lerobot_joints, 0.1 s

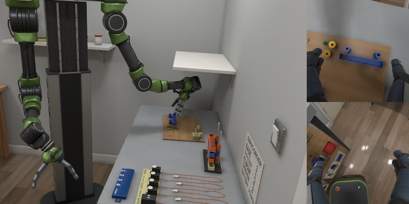R joints 4 -12 95 47 -65 61, 488 -169 810, 50 0 -87, 0 -100 0, 126, tips 0 -88 137, 12 87 139, -12 87 139. L joints 81 21 72 -43 -105 -120, 66 652 897, -12 -45 -88, -93 36 -6, 126, tips 0 88 138, 12 -87 139, -12 -87 139. Torso joints 715. Base. Camera 1577 -265 1556, -84 42 -33, 43 90 5
{"right_j1.pos": 3.6, "right_j2.pos": -11.7, "right_j3.pos": 94.8, "right_j4.pos": 47.0, "right_j5.pos": -65.3, "right_j6.pos": 61.5, "right_grip.pos": 100, "right_thumb_x.pos": 0.0, "right_thumb_y.pos": -88.1, "right_thumb_z.pos": 137.5, "right_index_x.pos": 11.5, "right_index_y.pos": 86.5, "right_index_z.pos": 138.7, "right_middle_x.pos": -11.5, "right_middle_y.pos": 87.1, "right_middle_z.pos": 138.6, "left_j1.pos": 81.3, "left_j2.pos": 20.7, "left_j3.pos": 72.1, "left_j4.pos": -43.4, "left_j5.pos": -104.6, "left_j6.pos": -120.4, "left_grip.pos": 100, "left_thumb_x.pos": 0.0, "left_thumb_y.pos": 88.3, "left_thumb_z.pos": 137.7, "left_index_x.pos": 11.5, "left_index_y.pos": -86.7, "left_index_z.pos": 138.5, "left_middle_x.pos": -11.5, "left_middle_y.pos": -86.6, "left_middle_z.pos": 138.6, "t1.pos": 714.8, "forward.pos": 0.0, "left.pos": 0.0, "turn_left.pos": 0.0}

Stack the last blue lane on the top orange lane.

{"right_j1.pos": 3.6, "right_j2.pos": -11.7, "right_j3.pos": 94.8, "right_j4.pos": 47.0, "right_j5.pos": -65.2, "right_j6.pos": 61.5, "right_grip.pos": 100, "right_thumb_x.pos": 0.0, "right_thumb_y.pos": -88.5, "right_thumb_z.pos": 137.2, "right_index_x.pos": 11.5, "right_index_y.pos": 86.7, "right_index_z.pos": 139.0, "right_middle_x.pos": -11.5, "right_middle_y.pos": 87.6, "right_middle_z.pos": 137.9, "left_j1.pos": 80.7, "left_j2.pos": 20.5, "left_j3.pos": 68.0, "left_j4.pos": -45.9, "left_j5.pos": -102.7, "left_j6.pos": -115.7, "left_grip.pos": 100, "left_thumb_x.pos": 0.0, "left_thumb_y.pos": 87.8, "left_thumb_z.pos": 137.8, "left_index_x.pos": 11.5, "left_index_y.pos": -87.4, "left_index_z.pos": 139.0, "left_middle_x.pos": -11.5, "left_middle_y.pos": -86.5, "left_middle_z.pos": 138.7, "t1.pos": 714.8, "forward.pos": 0.0, "left.pos": 0.0, "turn_left.pos": 0.0}
